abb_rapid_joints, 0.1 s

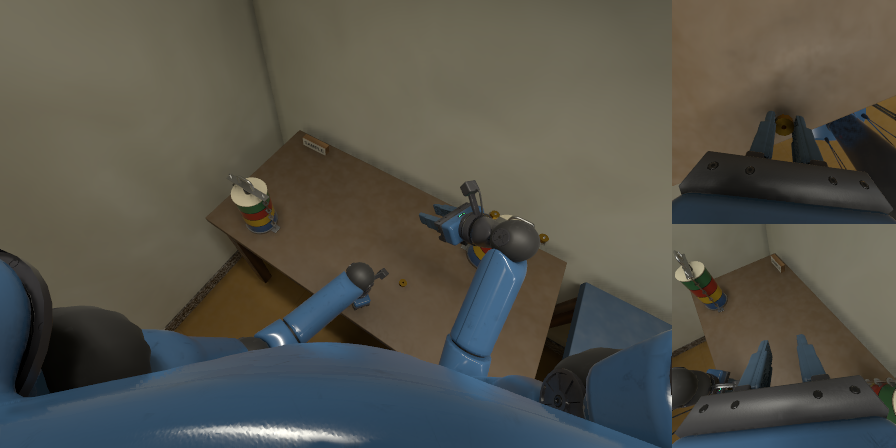R joints 17 -6 134 34 -92 137, 481 -209 1108, 64 39 -66, 59 -80 9, 36. L joints -45 2 81 0 -83 157, 336 -39 793, 0 0 -100, -93 -38 0, 26. Torso joints 788. Base. Camera 97 5 1697, 50 4 -87, 7 -100 0
T_ROB_R: MoveAbsJ [17.3,-5.9,134.4,34.4,-91.5,137.1], vmax, fine, tool0;
T_ROB_R: g_MoveTo 36.3;
T_ROB_L: MoveAbsJ [-45.0,2.0,81.3,-0.1,-83.1,157.3], vmax, fine, tool0;
T_ROB_L: g_MoveTo 26.0;
Set_torso [788.1];
Set_base [0.0,0.0,0.0];

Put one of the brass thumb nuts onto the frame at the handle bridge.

T_ROB_R: MoveAbsJ [17.2,-5.9,134.4,34.4,-91.5,137.1], vmax, fine, tool0;
T_ROB_L: MoveAbsJ [-40.9,1.5,87.1,-0.1,-88.4,156.2], vmax, fine, tool0;
T_ROB_L: g_MoveTo 0.0;
Set_base [0.0,0.1,0.0];
